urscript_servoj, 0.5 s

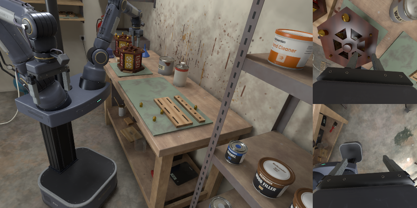R joints 9 -7 4 102 -20 84 -4, 330 -330 1188, 0 0 -100, 0 -100 0, 110. L joints 58 9 -42 80 10 73 -19, 46 658 1112, 0 1 -100, 98 -18 0, 42. Torso joints 577. Base. Camera 896 -729 1546, -35 79 -51, 89 45 10
servoj([0.1598, -0.1214, 0.0622, 1.7725, -0.3437, 1.4616, -0.0633]) # right
rq_move(0) # right
servoj([1.0040, 0.1644, -0.7270, 1.3907, 0.1676, 1.2716, -0.3358]) # left
rq_move(158) # left
set_torso([0.577])
set_base([0.000, 0.000, 0.0000])

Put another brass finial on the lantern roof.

servoj([0.1602, -0.1210, 0.0617, 1.7730, -0.3426, 1.4607, -0.0643]) # right
servoj([0.7712, -0.1564, -0.5421, 1.8753, -0.1853, 1.0615, -0.1883]) # left
rq_move(157) # left
set_base([0.000, 0.000, -0.0003])
